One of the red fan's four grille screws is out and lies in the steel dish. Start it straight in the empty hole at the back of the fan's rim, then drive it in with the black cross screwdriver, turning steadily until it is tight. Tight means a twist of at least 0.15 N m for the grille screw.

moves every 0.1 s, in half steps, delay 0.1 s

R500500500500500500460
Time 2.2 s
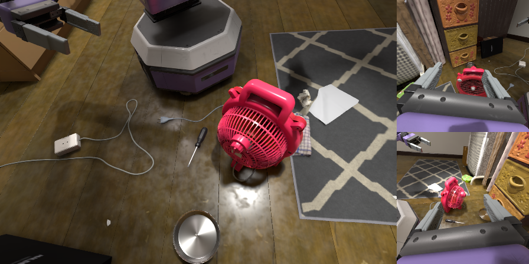C559 R436555342590533471479473406094e359565432 L577552372450523416420526554094e604532502

R504508491502504500460 L487508496503500493500
R512522479504510501460 L468520494507500482500
R525544459509518502472 L436540486507500472500
R537564438513526504500 L402560476503498465500
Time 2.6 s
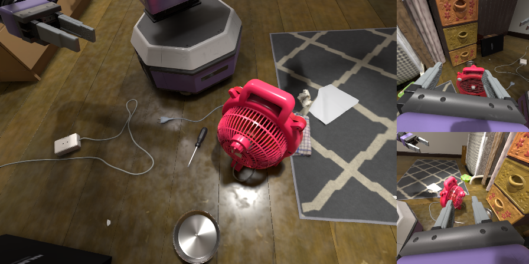C559 R438557340589533468476475406026e359565431 L574554371452528417422529555094e604529500

R546580422515532505500 L376574469494492467500
R549590413518536507500e485454434 L363578465483486475500
R550594411520538506500e487444419 L365574463474476491500
R550594409520540506500 L373566465467466506500e522562384
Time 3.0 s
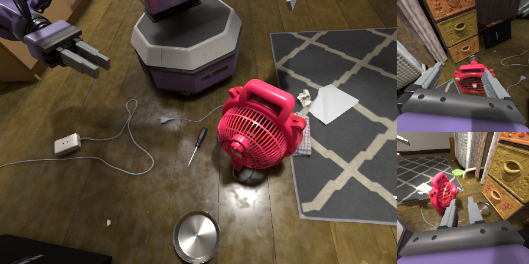C559 R445570327581540457461482410026e357559422 L555565366461530413424544549094e604524489

R552594411520540506500 L386556469466456523500e514572363
R552594411517540505500 L399546473466448533500
R554594412517540505500 L410538479473442540500
R555594414517540505500 L421538483484438542500
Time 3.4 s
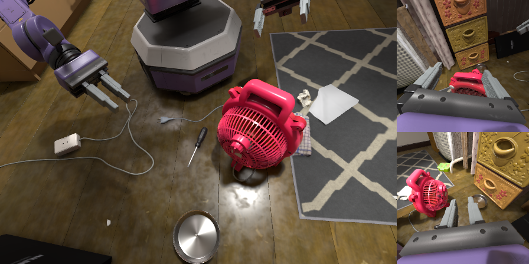C559 R451582315571547447446488417026e357552410 L541572361478513403413542525094e606531473

R555592414517538505500 L429540489494436544500
R552592413517540505500 L435544492506434542500
R550592411517540505500 L438546498516434540500
R548592411517540505500 L440548503524434540500
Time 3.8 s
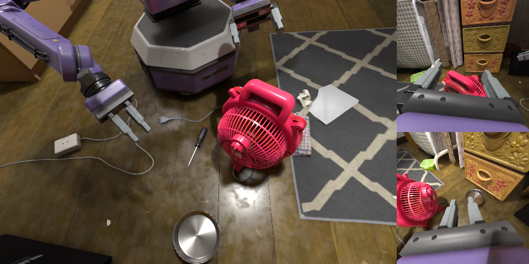C559 R459597302558554439431494428026e362549390 L530578359508508401403522494094e599540446

R548592411518540507500 L438548508532436539500
R550592411518540507500 L439548512536440540500
R550594413518542507500 L438548514542444539500
R550594413518542507500 L438548514546448540500
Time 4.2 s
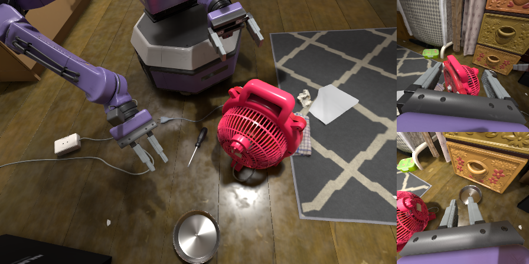C559 R467611289544562435418498443026e375547371 L521585359536527411407505464094e582544425

R549590417518540507500 L438544516548452538500
R546584424515536505500 L442540515548456536500
R539572436513532506500 L450534514541464531500
R531556449511526504500 L460526512533474524500
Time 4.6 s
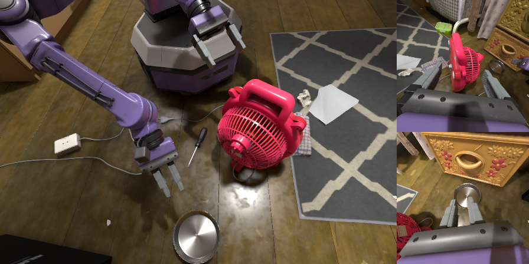C559 R474625277529569434408500460026e394548356 L512592361548554431418500442094e568548417

R522538465 L473518507521484516500
R513520481504510501500 L485510505514492510500
hold
hold
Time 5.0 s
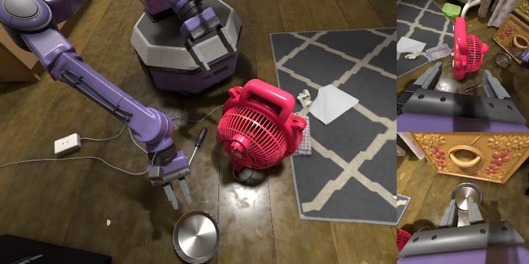C559 R477631271522572434405500469026e406550352 L508595363549567443424500435094e562551414

hold
hold
R500504500e498512500 L502504500
R500516500e498522500 L500516500e500518500
R500534500e498540500 L500534500e500536500
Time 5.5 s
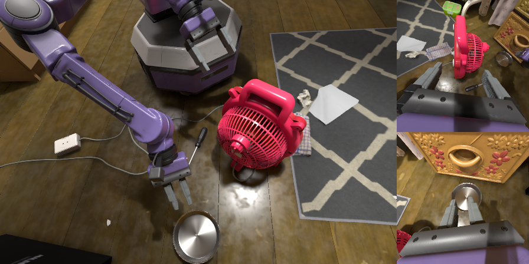C559 R477631271522572434405500469026e406552351 L508596363548567444424500435094e562552414

R500552500e500554500 L500552500e500554500
R500568498e502566500 L500568500e500566500
R500576498e504572499 L500576500e500574500
R500574500e502570500 L500574500e500572500
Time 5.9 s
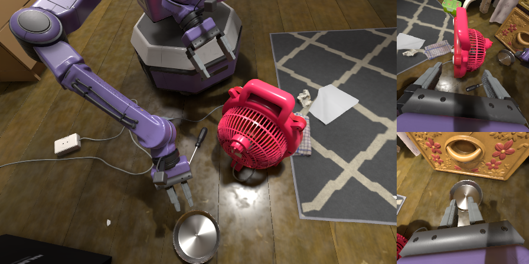C559 R477639271521572434405500469026e406558351 L507603363548567444424500435094e562558414

R500570500e502568500 L500570500e500570500
R500568502e500566500 L500568500e500568500
R500562500e498564500 L500562500e500564500
R500552500e496560501 L500552500e500556500
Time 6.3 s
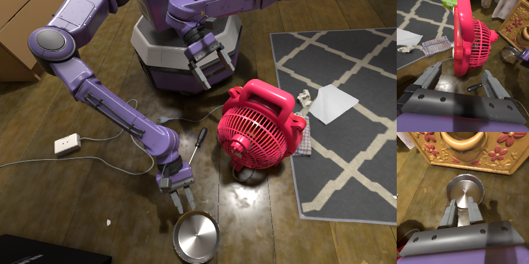C559 R477650271522572434405500469026e407568351 L507614363548567444424500435094e562569414

R500532500 L500532500
R500516500 L500516500
hold
hold
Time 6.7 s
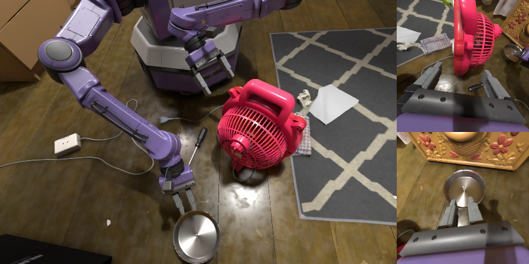C559 R477655271522572434405500469026e406575352 L507619363548567444424500435094e562576414

hold
hold
R504510487 L509510492
R507520470 L515522483
R513534449 L527538470498500500500
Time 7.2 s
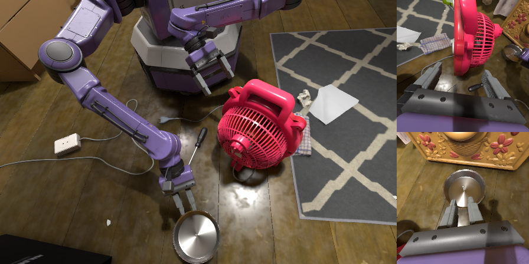C559 R477655271522572434405500469026e406576351 L508619362548567444424500435094e562576414

R515544432 L534550463
R519548427 L537552460
R517548431 L537550460
R515538448 L528538468
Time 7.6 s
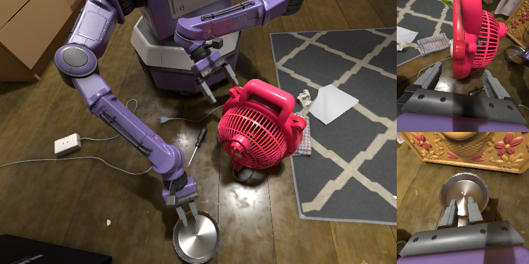C559 R480662261521572434405500469026e419582349 L513627357549567444424500435094e565584417

R510526466 L520528476
R504514481 L511516486
hold
hold
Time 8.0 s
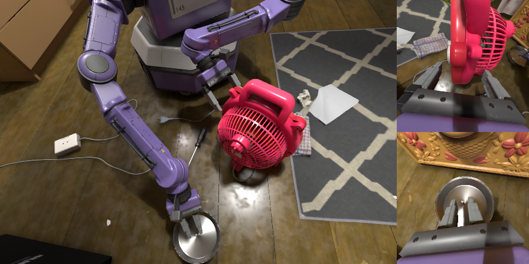C559 R481666256522572434405500469026e425585350 L516631353548567444424500435094e566587418

hold
hold
R502506500 L500500500500500500461
R502510498
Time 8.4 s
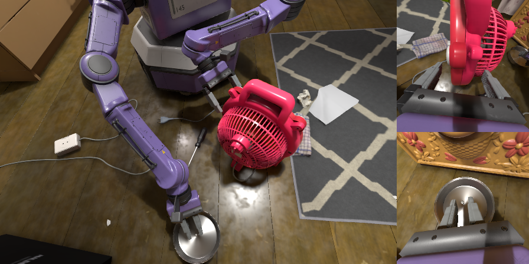C559 R481666255522572434405500469026e425585350 L516631353548567443424500435094e566587418

R502512498
R502510498 L500500502
R502508498 L503500506
L508500511500502500500
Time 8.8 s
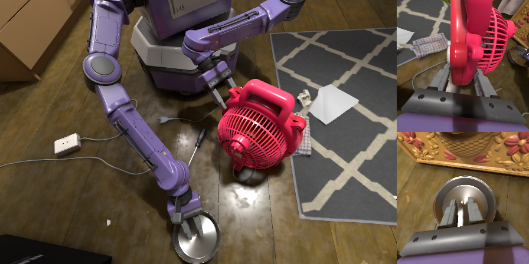C559 R481668255522572434405500469026e426587350 L516631353548567443424500435057e566587418

L516500517500506500500
L521500524500506500500
L523500526500508500500
L523500526
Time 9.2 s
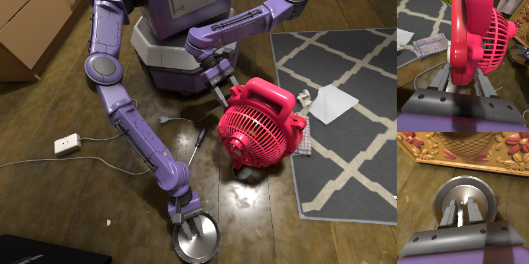C559 R482669255522572434405500469026e427587350 L518631355546567442422499437057e569587420

L519500523502506498500
L515500515
L510500510502504498500
hold
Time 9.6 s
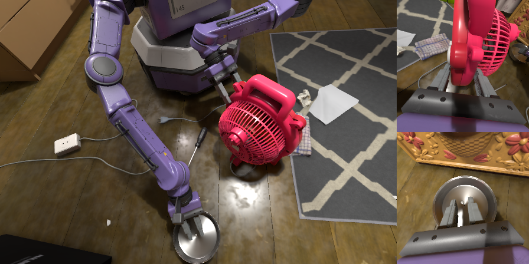C559 R482669255522572434405500469026e427587350 L521631359545567440420499440057e574587422

hold
hold
hold
R500498500500500500474 L502500502500492500460
L502500502500486500460
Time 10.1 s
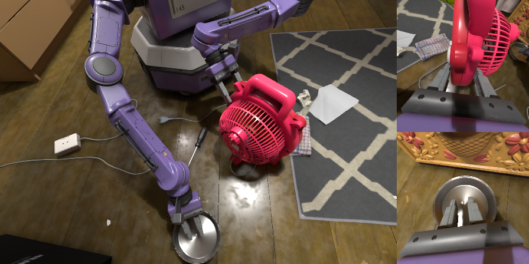C559 R482669255522572434405500469026e427587350 L521631359544567440420499440056e575587423

L502500502500486498460
hold
R500500500
L500500500
